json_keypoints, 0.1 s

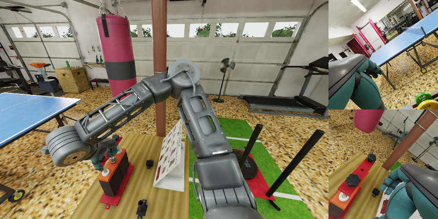R 423 -387 386, 1 -1 -100, -9 -100 0, 56, tips 15 11 124, 23 82 125, 6 82 125, -10 40 66. L 499 341 366, 39 -1 -92, -92 0 -39, 96, tips 15 12 123, 21 -106 124, 4 -106 125, -13 -107 122. Base. Head -85 30. Camera 168 -90 801, 7 -86 -50, -100 -9 0
{"right": {"points": [421.5, -386.7, 505.8, 426.3, -349.5, 385.6, 419.6, -425.2, 385.9], "thumb": [14.8, 10.9, 123.9], "index": [23.4, 81.8, 125.0], "middle": [6.2, 81.9, 125.4], "ring": [-9.8, 40.4, 65.6]}, "left": {"points": [452.0, 341.9, 476.9, 445.1, 341.1, 343.8, 552.0, 341.0, 388.8], "thumb": [15.1, 12.0, 123.1], "index": [21.1, -105.7, 124.2], "middle": [4.0, -106.2, 125.3], "ring": [-12.5, -106.9, 121.5]}, "base": [0.0, 0.0, 0.000], "head": [-1.485, 0.522]}

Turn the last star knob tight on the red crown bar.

{"right": {"points": [403.8, -373.5, 507.8, 408.1, -335.8, 387.7, 401.3, -411.8, 387.9], "thumb": [15.0, 10.5, 123.8], "index": [23.4, 82.0, 125.0], "middle": [5.8, 82.4, 125.4], "ring": [-9.8, 40.4, 65.7]}, "left": {"points": [452.1, 341.8, 477.0, 445.2, 341.1, 343.9, 552.1, 340.9, 388.9]}, "base": [0.1, 0.0, 0.000], "head": [-1.482, 0.524]}
